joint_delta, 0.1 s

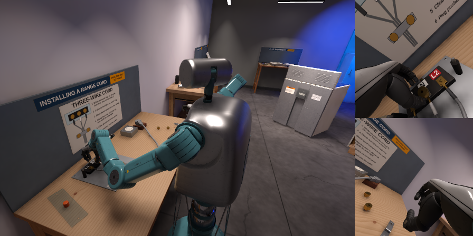R joints 43 109 -93 122 -71 -45 164, 375 -499 132, 65 2 -76, 76 -16 64, 18, tips 17 23 106, 17 70 108, 6 44 75. L joints 50 17 -35 75 14 -76 37, 633 201 52, 0 0 -100, -99 -17 0, 42, tips 15 -15 125, 24 -72 126, 7 -72 125. Torso joints 345. Base. Camera -133 673 723, 39 -80 -45, -89 -45 4

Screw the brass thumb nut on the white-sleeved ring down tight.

R500500500499499501502501t500500500i500500500m500500500 L531484501431504532481492t500491499i501499500m500499500 B500500500
